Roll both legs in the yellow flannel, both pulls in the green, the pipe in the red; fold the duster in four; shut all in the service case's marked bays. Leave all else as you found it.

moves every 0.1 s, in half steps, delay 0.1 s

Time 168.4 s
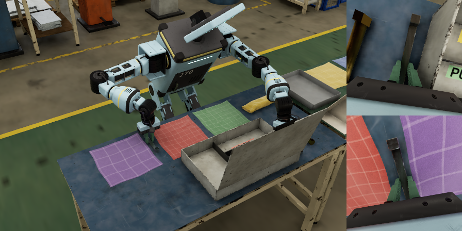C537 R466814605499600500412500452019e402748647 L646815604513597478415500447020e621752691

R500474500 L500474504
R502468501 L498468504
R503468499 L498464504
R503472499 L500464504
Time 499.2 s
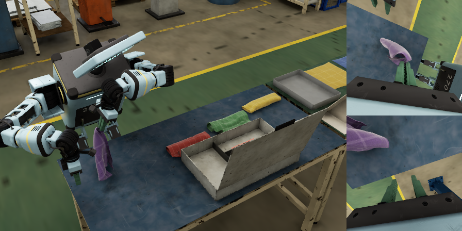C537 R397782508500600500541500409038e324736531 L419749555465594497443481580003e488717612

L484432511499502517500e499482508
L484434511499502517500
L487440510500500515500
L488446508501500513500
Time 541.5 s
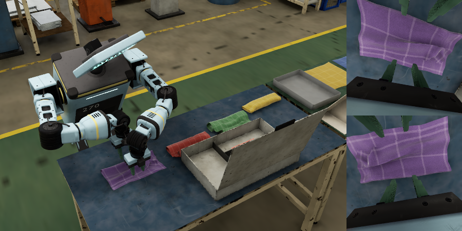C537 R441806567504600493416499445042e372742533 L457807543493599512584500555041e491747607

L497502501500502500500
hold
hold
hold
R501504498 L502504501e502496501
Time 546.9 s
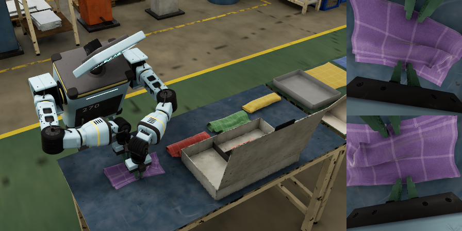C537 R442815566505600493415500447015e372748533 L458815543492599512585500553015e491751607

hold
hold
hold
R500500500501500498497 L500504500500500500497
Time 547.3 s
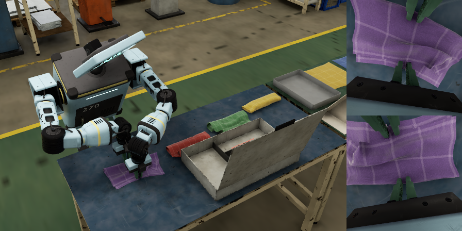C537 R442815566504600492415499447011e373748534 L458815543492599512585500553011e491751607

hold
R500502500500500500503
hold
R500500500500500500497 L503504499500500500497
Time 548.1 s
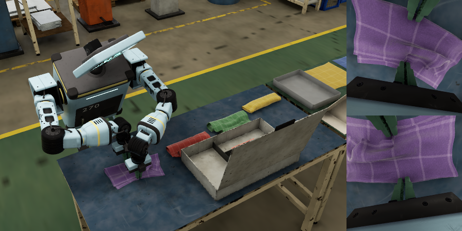C537 R442815566505600492415500447007e372748533 L458815543493599512585500553004e491751607

R500500500500500500510
R500502500500500500504
hold
hold
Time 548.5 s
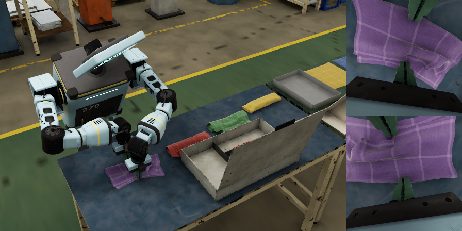C537 R442815566505600492415500447003e372748533 L458815543493599512585500553004e491751607

hold
R500500500500500500495 L500504500500500500495
Re504492502
hold
hold
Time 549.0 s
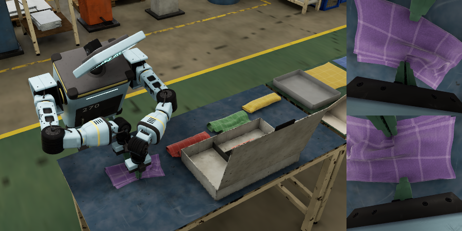C537 R441815566505600492415500447000e373748533 L458815543493599511585500553003e491751607

hold
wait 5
R501492498
R501482498500500500510
R503478499500500500508
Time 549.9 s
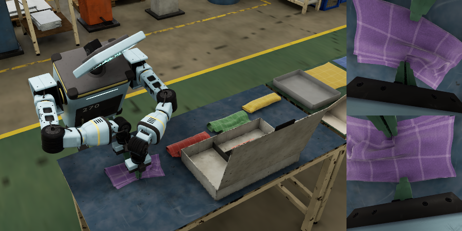C537 R442813566505600492415500447006e372746533 L458815543493599511585500553003e491751607

R503478499500500500508
R504486500502502501500
R507494499502504501518
R510496498502506501500
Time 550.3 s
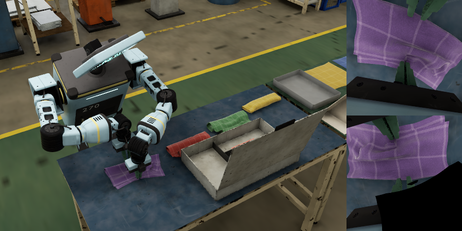C537 R442810566504600493415500448021e373745534 L458815543493599511585500553003e491751607

R512496499502508501511
R512498499500510500500
R512500499500510500505
R510500498502508501500
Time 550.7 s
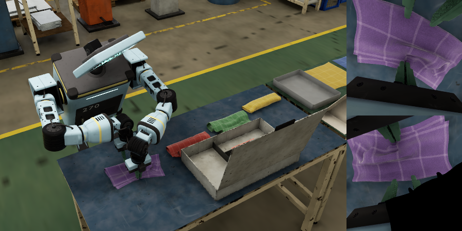C537 R445809566504600493411500454042e375745534 L458815543493599511585500553003e491751607

hold
R503500499500502500500
hold
hold
hold
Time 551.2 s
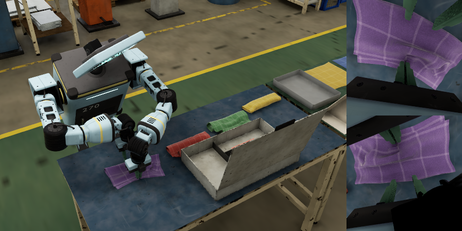C537 R446809566503600494410500456042e376745535 L458815543493599511585500553003e491751607

R501508498502502501500
R503514499504502502500
R504518500505502502500
R505518498
R501516498
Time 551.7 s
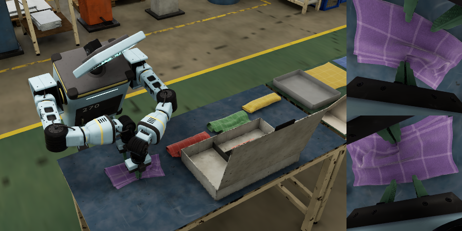C537 R447812566502600497409500458042e376748535 L458815543493599511585500553003e491751607

R501514498
R501510498
R500508500
R500506500
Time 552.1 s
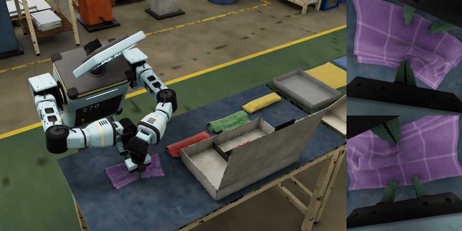C537 R447815565502600497409500457042e376749535 L458815543493599511585500553003e491751607

hold
R500504500502500501500
hold
hold
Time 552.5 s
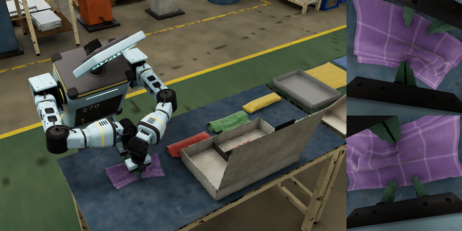C537 R447815565502600497409500458042e377749535 L458815543493599511585500553003e491751607

R500504500500500500495
hold
hold
hold
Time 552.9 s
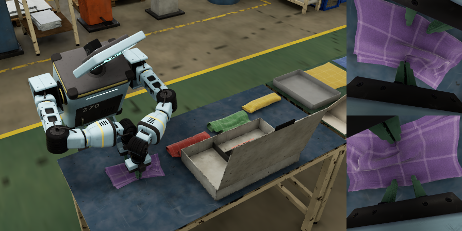C537 R447815565501600497409500458037e377749535 L458815543493599511585500553003e491751607

R500504500500500500496
hold
hold
hold
R500504500500500500496
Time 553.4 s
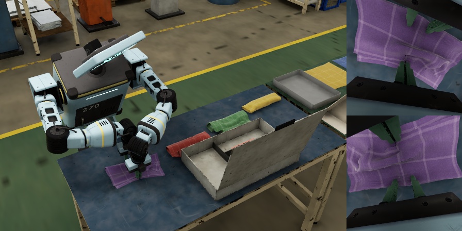C537 R447815565501600497409500458034e377749535 L458815543493599511585500553003e491751607

hold
hold
hold
R500504500500500500496
hold
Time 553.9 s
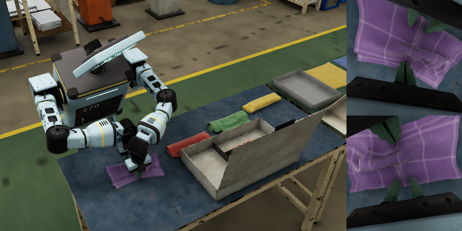C537 R447815565501600497409500458027e377749535 L458815543493599511585500553003e491751607

hold
hold
R500504500500500500495
hold
hold
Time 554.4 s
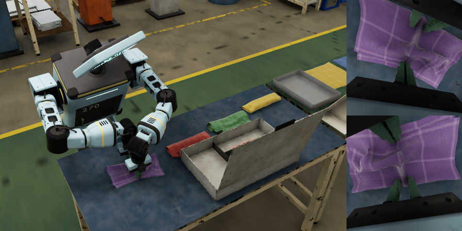C537 R447815565501600496409500458022e377749535 L458815543493599511585500553003e491751607

hold
R500504500500500500496
hold
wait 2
R498504499502500501496
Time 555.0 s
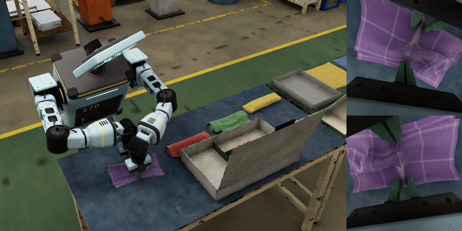C537 R447815565501600496409500458019e377749535 L458815543493599511585500553003e491751607

hold
hold
hold
R500504500500500500495
hold
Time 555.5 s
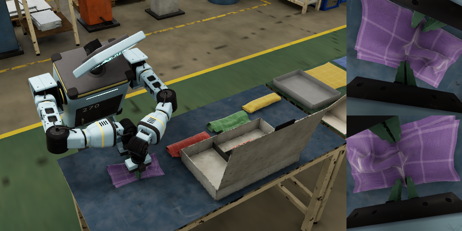C537 R447815565501600497409500458015e377749535 L458815543493599511585500553003e491751607

hold
hold
R500504500500500500497
hold
hold
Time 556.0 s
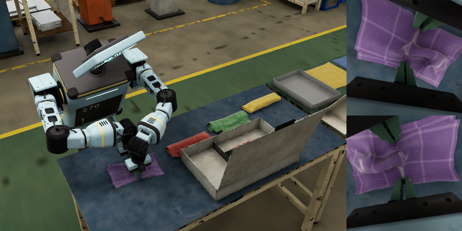C537 R447815565502600497409500458008e377749535 L458815543493599511585500553003e491751607

hold
R498504499500500500497
hold
R500504500
hold
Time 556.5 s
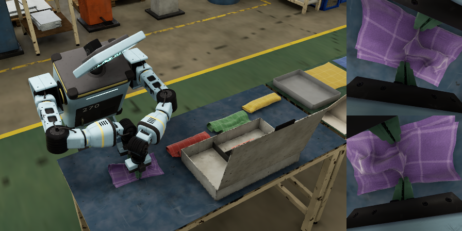C537 R447815565502600497409500458002e377749535 L458815543493599512585500553003e491751607

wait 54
R497498501 L502498501
R497492501498498499500 L503492499500502500500
R497484501496494498500e500482500 L503484499498504499500
R497476503496494498500 L501476498496504498500
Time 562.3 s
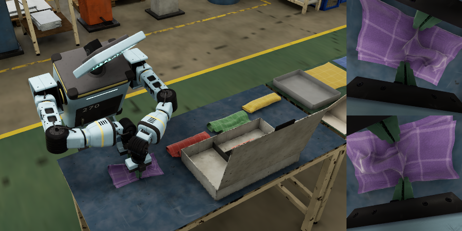C537 R446814565502600495410500456002e376747535 L458813543493599511586500552003e491750607

R497474503496494498500 L501474498496504498500
R497474503496494498500 L501476498497506497500e500476500
R498480504498494499500 L501480498
R499486502 L500486500498502499500
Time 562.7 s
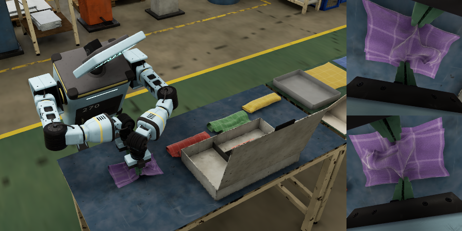C537 R446809566504600493412500453002e376745535 L458809543495599510587500549003e492747607

R499492502500498500500 L500494500
hold
L501500498
hold
hold
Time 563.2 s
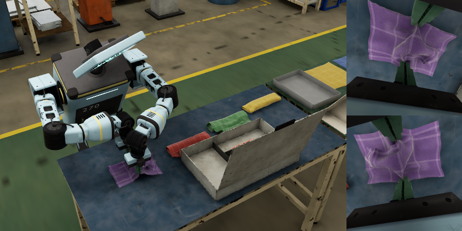C537 R446807566504600492413500451002e375743535 L458807543495599509587500549003e492746607

hold
R500496500 L500496500
R499492502 L501490498
R499482502 L501482498
R497476501 L501476498498500499500
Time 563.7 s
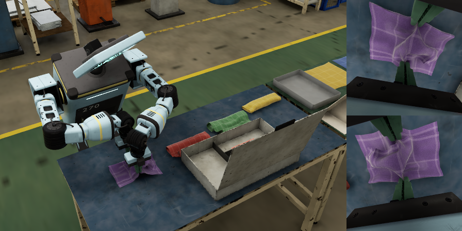C537 R446806566504600492413500451002e375743535 L459806543495599509587500549003e492745608

R497470503 L502468496
R497464503 L503464497
R498462504500498500500 L503462497498498499500
R496462505 L503462497
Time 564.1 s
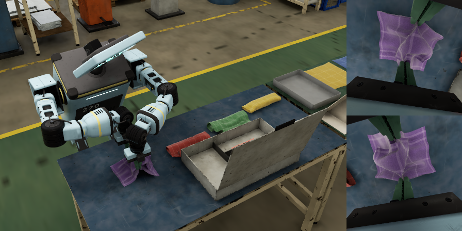C537 R445798566505600492413500451002e374739535 L459798543495600508587500549003e492741608

R496464505e497474501 L501462498498498499500
R496464505502498501500 L502464496
R496468505501496503500 L503468499498498499500
R494468504501496503500 L504470500498496499500e501476503
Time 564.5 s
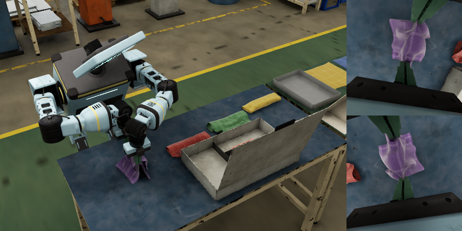C537 R445791566505600492413500450002e374735535 L459791543495600508587500550003e492738608

R494468504502494501500 L504468500498494499500
R492468503502492501500 L504466502498492499500
R492468503502490501500 L505468502498488499500
R492470503502488501500 L505468504498488499500
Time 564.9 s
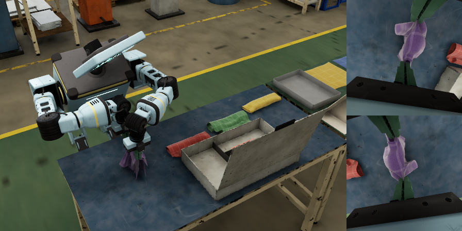C537 R444784566505600492416500446002e373731535 L459784543495600507584500554003e492734609

R489470504502486501500 L505470504500486500500
R488472503502484501500 L505472504501484498500
R488476501501484503500 L506476507499484497500
R488480503501484503500 L506480507498484499500
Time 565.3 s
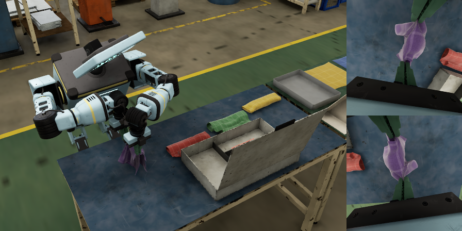C537 R442777566506600493423500436002e370728535 L460777545494600507577500563003e494730611

R488482503502482501500 L507482510498482499500
R487484501502480501500 L506484511498480499500
R484486502500478500500 L505486513498476499500
R482488501499474502500e482492496 L503488517498474499500e517484516
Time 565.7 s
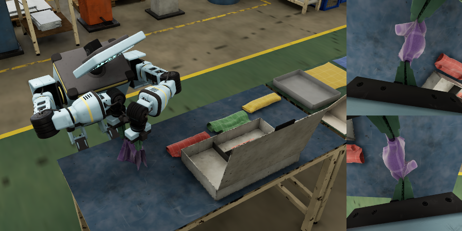C537 R440774567507600494431500427002e368728535 L460774548493600506569500572003e496729612

R480488500501470503500 L504488521500470500500e518482519
R480488500502468501500 L503488523500468500500
R478490499502468501500 L504490526498466499500
R479490497501468503500 L502490525499466497500
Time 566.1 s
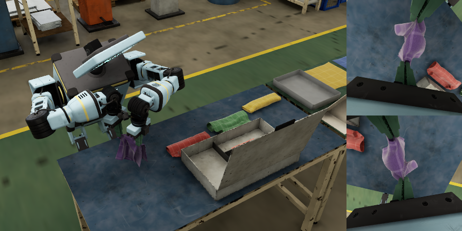C537 R435771566508600496452500412002e363728533 L460771553492600504549501587003e501725618

R481492498501466503500 L501490527501466498500
R481494498500466500500 L499492528500466500500
R483496499500468500500 L497496527500466500500
R485496500501470503500 L498498525500468500500e513486519
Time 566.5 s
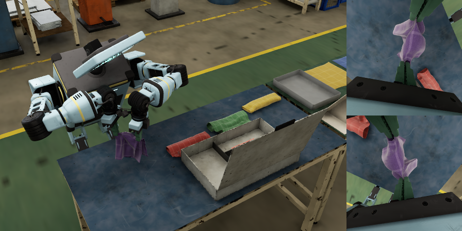C537 R432769566509600498475500403002e360729532 L459769559491600502526500597003e505724622

R487498501501468503500 L495498526500468500500
R487498499499468502500 L494498528500466500500
R487498499500466500500e490504498 L491500531501466498500
R489500500500464500500e486504496 L489500535501464498500
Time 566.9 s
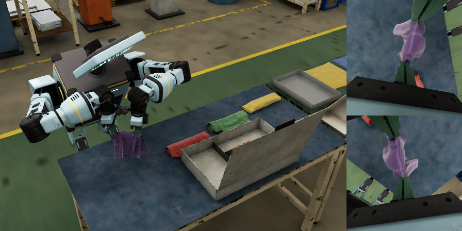C537 R430769566509600499495500400002e358730531 L458769564491600500505500600003e507721625

R489500500499464502500 L486500536500462500500
R491500500499464502500 L486500536500462500500
R492500499500464500500 L486500536500464500500
R492500499500466500500 L485500535500466500500e506480520
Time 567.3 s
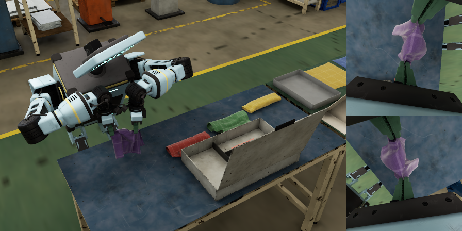C537 R428769566509600502523500403002e356732531 L455769572492600497477501597003e509719630

R491498500500468500500 L485500533500468500500
R493498501500470500500 L486500531502470501500
R494500499499476502500 L489500526502474501500
R496500498499480502500 L493500521501480498500
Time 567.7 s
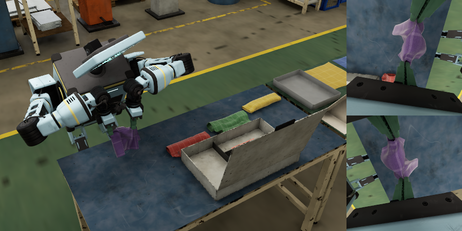C537 R426768566508600504545500411002e355734530 L451769578492600496455500589003e511715633

R496500498500486500500 L495500515501486498500
R496500498500492500500 L498500510500490500500
R498500499499496502500 L499500506
hold
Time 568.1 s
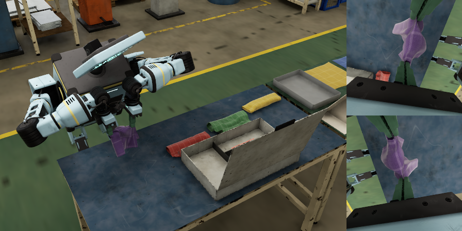C537 R425768566508600505554500416002e355735530 L450769581492600495446500584003e511714635

R498500499
hold
hold
hold
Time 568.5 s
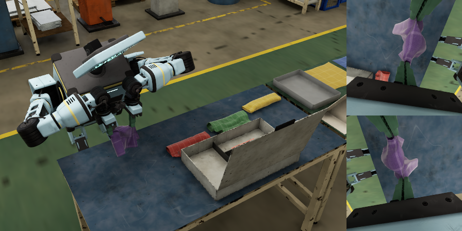C537 R425768566507600505554500416002e355735530 L450768581492600495446500584003e511714635

hold
hold
hold
hold
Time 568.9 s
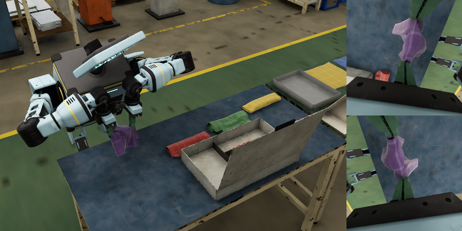C537 R425768566507600505554500416002e355735530 L450768581492600495446500584003e511714635

hold
hold
hold
hold
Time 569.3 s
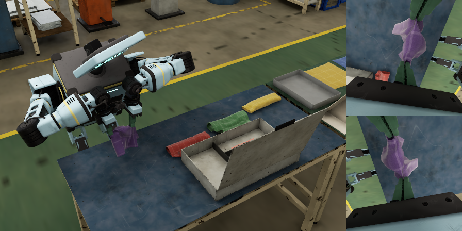C537 R425768566507600505554500416002e355735530 L450768581492600495446500584003e511714635

hold
hold
hold
B501503500
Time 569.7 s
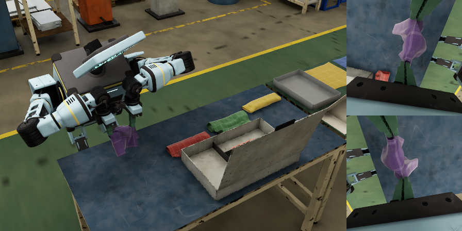C537 R425768566507600505554500416002e355735530 L450768581492600495446500584003e511714635

B502506500
B504510500
B505514500
B506518500
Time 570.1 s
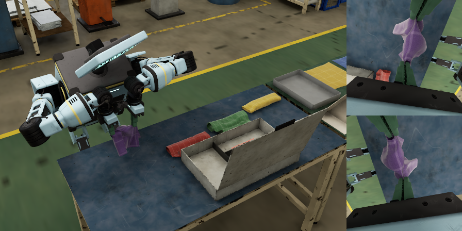C537 R429768567507600505554500416002e359735531 L454768582492600495446500584003e515714636

B507521500
B509524499
B510527499
B511530500
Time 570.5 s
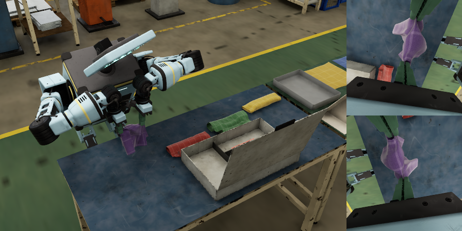C537 R438768569507600505554500416002e367735533 L463768584492600495446500584003e523714638

B511532500
B512534500
B513536500
B513537499
